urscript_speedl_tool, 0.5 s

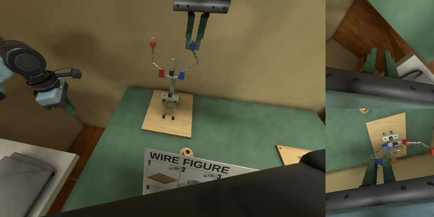R 80 148 336, 0 100 1, -98 0 18, 14. L -348 368 281, 0 100 -1, 34 -1 -94, 17. Base. Head -10 52. Camera 530, 0 79 62, 100 0 0

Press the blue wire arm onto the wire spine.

speedl(in_tool([0.000, 0.000, 0.005, 0.00, -0.01, 0.00]), a=5) # right
rq_move(255) # right
speedl(in_tool([0.000, 0.000, 0.000, 0.00, 0.00, 0.00]), a=5) # left
rq_move(216) # left
set_base([0.000, 0.000, 0.000])
set_head([0.00, 0.00])
